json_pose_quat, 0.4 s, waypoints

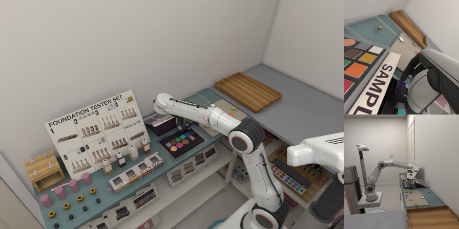R 631 -56 25, -11 -10 -99, -1 -99 10, 9, tips 25 45 154, 25 86 156, 9 64 89, -15 61 80, -31 59 73. Base. Camera -45 585 930, 60 -46 -66, -61 -79 0
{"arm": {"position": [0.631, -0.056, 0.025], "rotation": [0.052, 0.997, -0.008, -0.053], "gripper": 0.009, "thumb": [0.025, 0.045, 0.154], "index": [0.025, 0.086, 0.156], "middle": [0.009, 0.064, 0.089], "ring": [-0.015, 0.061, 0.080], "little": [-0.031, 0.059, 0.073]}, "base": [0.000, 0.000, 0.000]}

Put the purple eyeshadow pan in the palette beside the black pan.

{"arm": {"position": [0.632, -0.057, 0.024], "rotation": [0.054, 0.997, -0.008, -0.053], "gripper": 0.000, "thumb": [0.025, 0.053, 0.151], "index": [0.026, 0.079, 0.153], "ring": [-0.015, 0.061, 0.079]}}
